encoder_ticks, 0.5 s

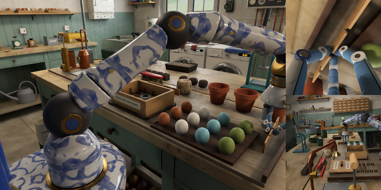R joints 35 52 -33 60 26 74 -140, 435 -461 41, 0 0 -100, 25 97 0, 3, tips 0 -12 146, 5 4 147, -8 5 146. Torso joints 484. Base. Camera -247 -370 386, 82 44 -36, 46 -89 -2
2445,2640,1671,2733,2349,2894,456,3,0,-12,146,5,4,147,-8,5,146,484,0,0,2048

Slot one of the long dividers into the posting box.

2440,2626,1660,2721,2348,2921,463,0,0,2,140,-9,-5,136,7,-5,136,484,0,0,2048
